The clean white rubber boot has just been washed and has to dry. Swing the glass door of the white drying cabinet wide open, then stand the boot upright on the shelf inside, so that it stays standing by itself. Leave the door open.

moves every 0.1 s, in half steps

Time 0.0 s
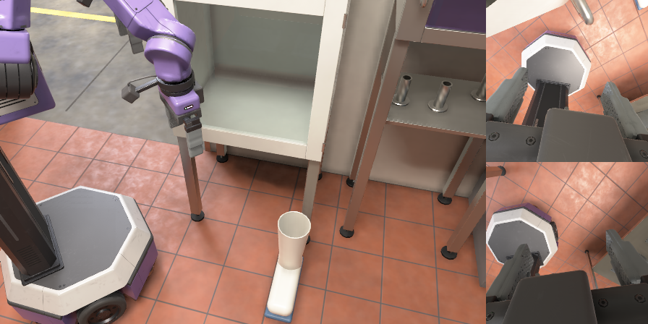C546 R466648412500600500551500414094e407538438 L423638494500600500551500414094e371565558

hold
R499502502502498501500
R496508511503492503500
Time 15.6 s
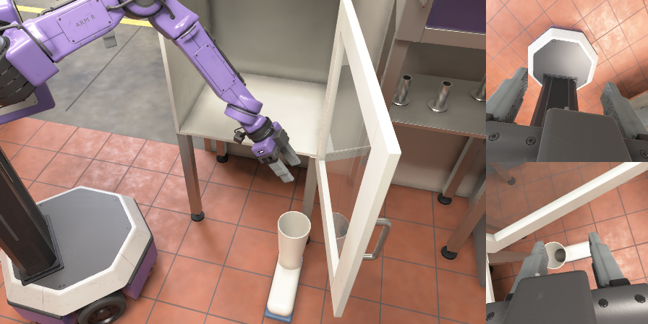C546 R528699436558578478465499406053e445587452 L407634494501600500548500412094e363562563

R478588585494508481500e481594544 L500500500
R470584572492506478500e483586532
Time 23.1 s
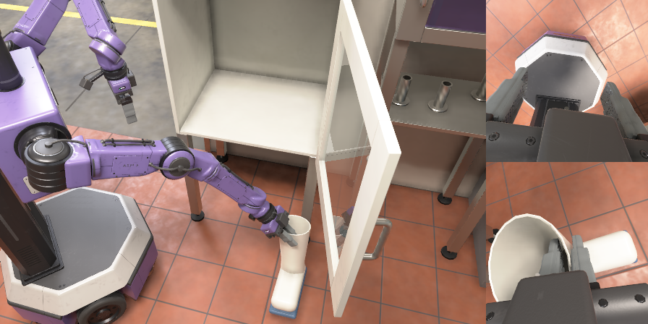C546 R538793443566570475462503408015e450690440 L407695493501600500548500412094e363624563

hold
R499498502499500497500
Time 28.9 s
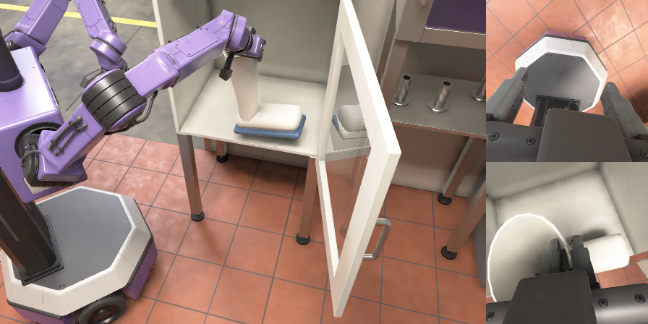C546 R505656508529571565593497462015e439613401 L407696494501600500548500412094e363624563

R523520613496500499500e525522616
R520526593e519528595
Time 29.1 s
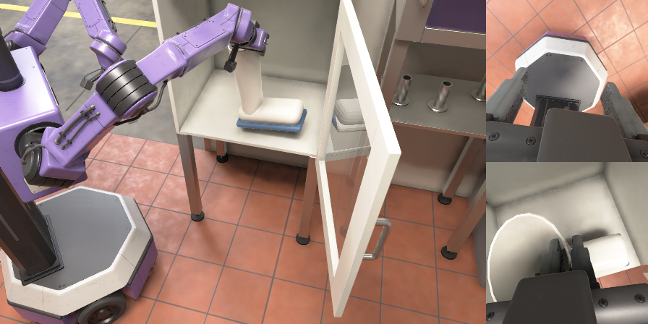C546 R507658518528572564593497462015e442615412 L407696494501600500548500412094e363624563

R513528561499500497500e512522565
R509526535e506516538
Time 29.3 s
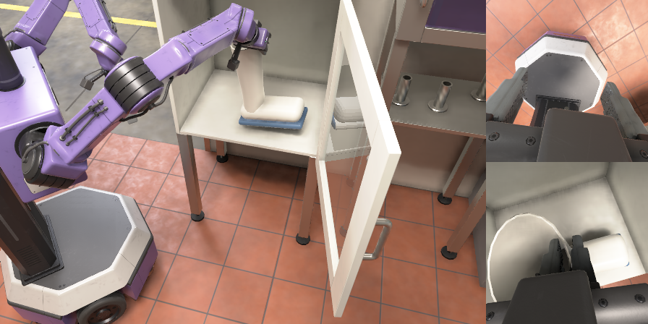C546 R508661523528572564593497462015e444618418 L407696494501600500548500412094e363624563

R503520516e502508520
R503514505e501504509
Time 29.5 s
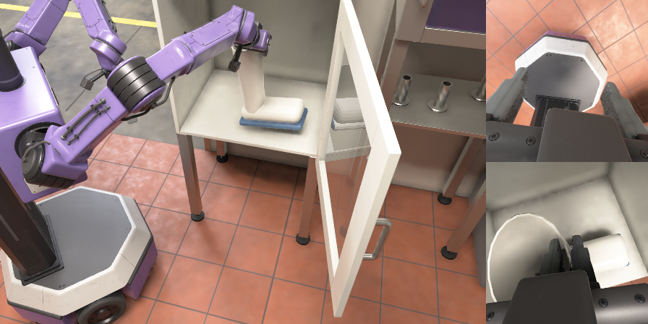C546 R508663524528572564593497462015e444619421 L407696494501600500548500412094e363624563

R500508500499500497500e499500502
Re500498500
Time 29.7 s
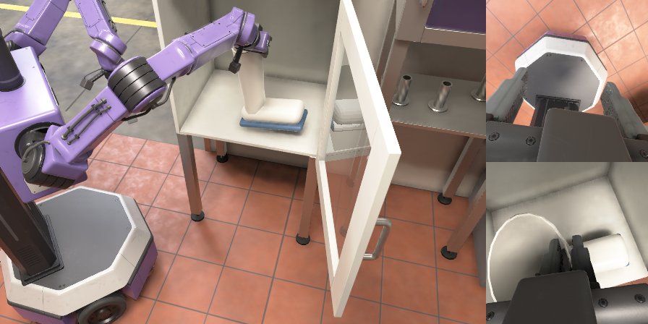C546 R509664524528572564593497462015e444619421 L407696494501600500548500412094e363624563

hold
R498494499501500496500
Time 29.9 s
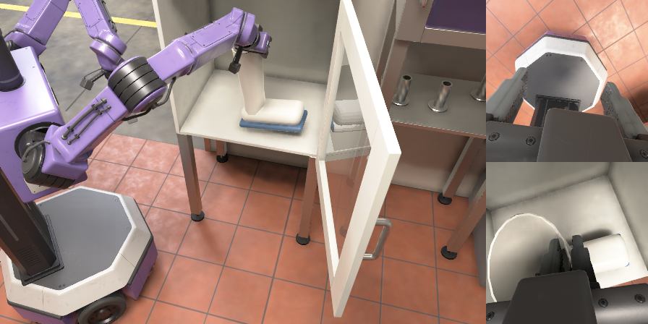C546 R508665524528572563593497462015e444619421 L407696494501600500548500412094e363624563

hold
hold
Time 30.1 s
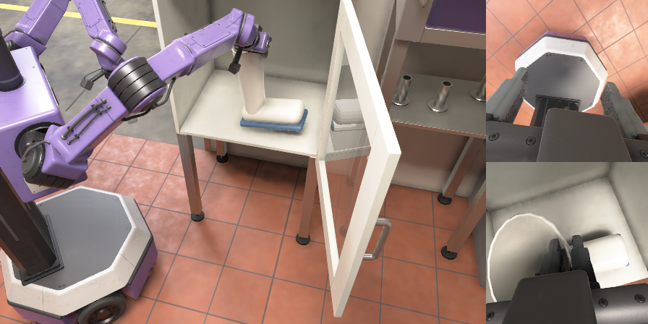C546 R508665525528571564593497462015e444619421 L407696494501600500548500412094e363624563

hold
hold
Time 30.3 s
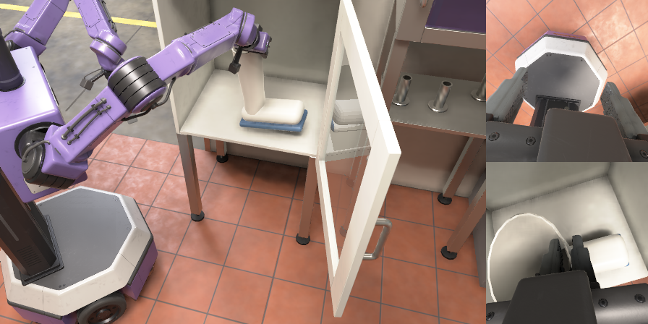C546 R508665524528572564592497462015e444619421 L407696494501600500548500412094e363624563

R501494498501500496500
R501498498501500498535
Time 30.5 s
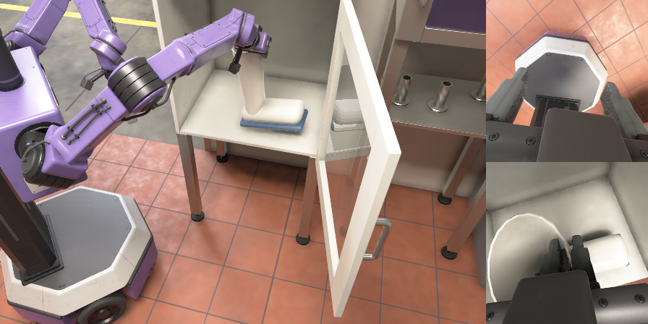C546 R509665525528571564593497462016e444619421 L407696494501600500548500412094e363624563

hold
hold
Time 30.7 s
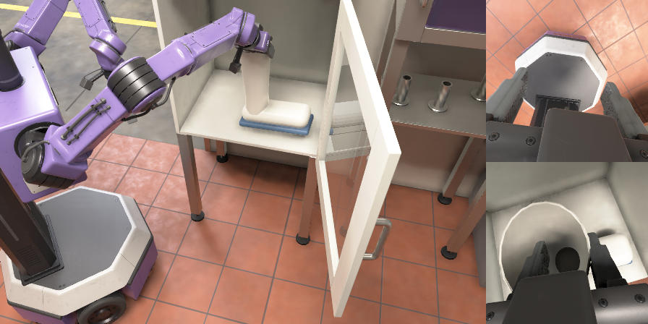C546 R509664524529571564592497462051e444619421 L407695493501600500548500412094e363624563

hold
R495502496
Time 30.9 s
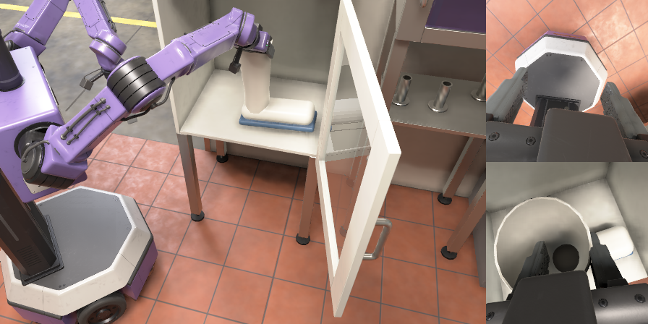C546 R509663524529571564592496462050e444619421 L407696494501600500548500412094e363624563

R493490489
R487474475
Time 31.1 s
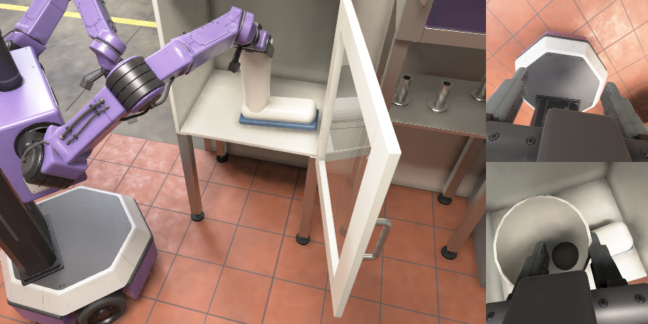C546 R508662523529571564592497462050e444618420 L407696494501600500548500412094e363624563

R480456458
R472442438500500500503
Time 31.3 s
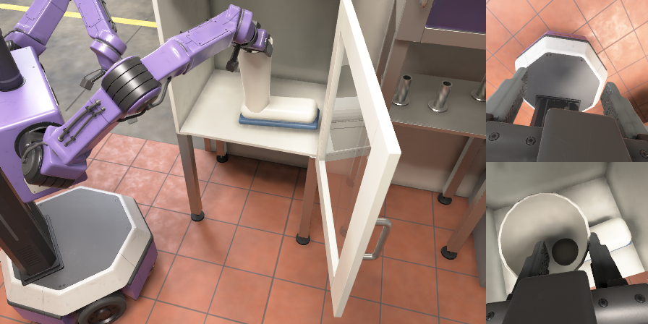C546 R507659520529571564592497462051e443616417 L407696494501600500548500412094e363624563

R468430420
R463438408500498500512
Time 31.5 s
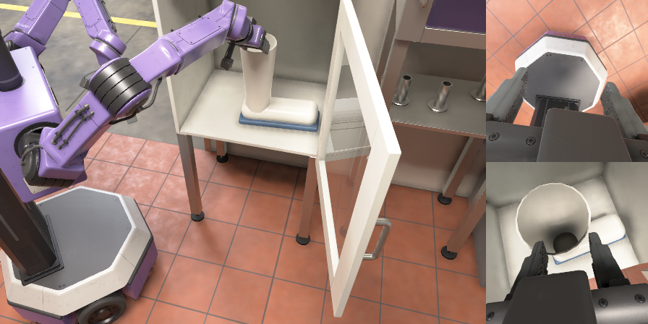C546 R504653512529571564592497462065e440613410 L407696494501600500548500412094e363624563

R465446402
R466456400497500501511
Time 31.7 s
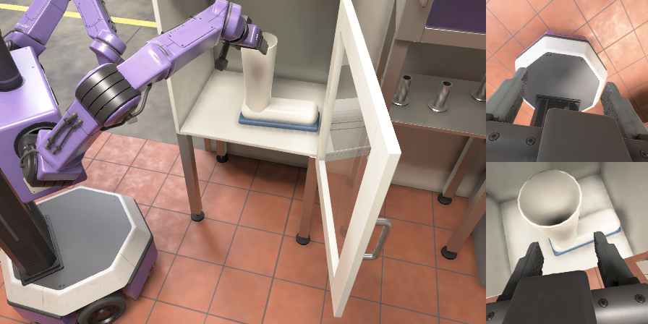C546 R501648504529570565593496462076e437611402 L407696493501600500548500412094e363624563

R466462400497500501500
R470470414497500501503
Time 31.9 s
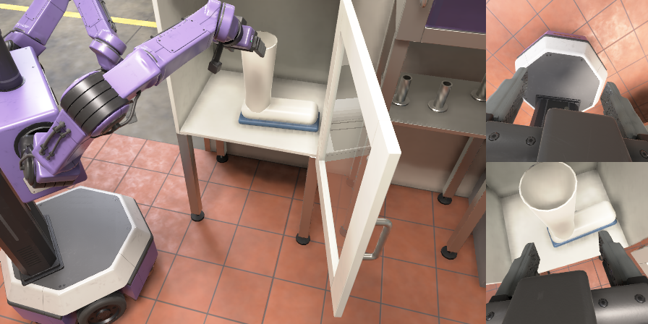C546 R498645495529571564592496462079e434609394 L407696494501600500548500412094e363624563

R478480434
R486490460
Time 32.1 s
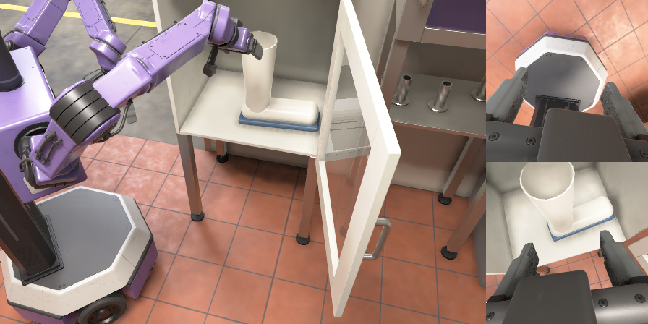C546 R496643490529571564592496462080e431609388 L407696493501600500548500412094e363624563

hold
R498500493
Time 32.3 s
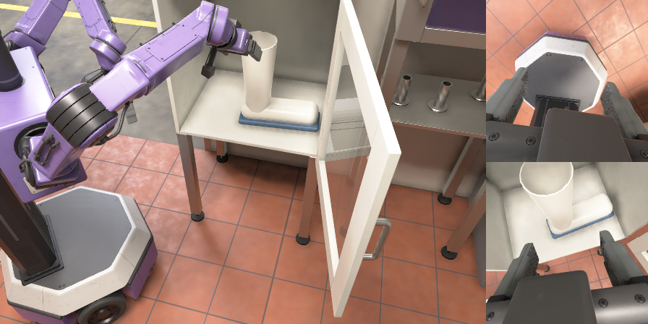C546 R495643489529571564592497462080e430610386 L407696493501600500548500412094e363624563

hold
hold
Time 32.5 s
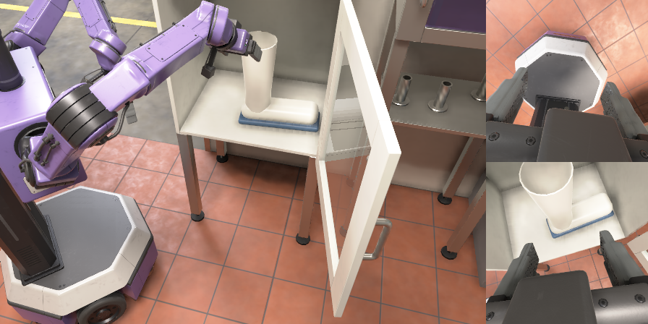C546 R495643488529571564592497462080e430610386 L407696494501600500548500412094e363624563

hold
hold
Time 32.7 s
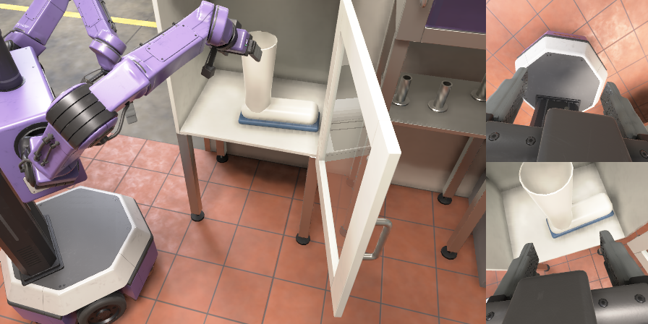C546 R495643488529571564592497462080e430610386 L407696494501600500548500412094e363624563

hold
hold
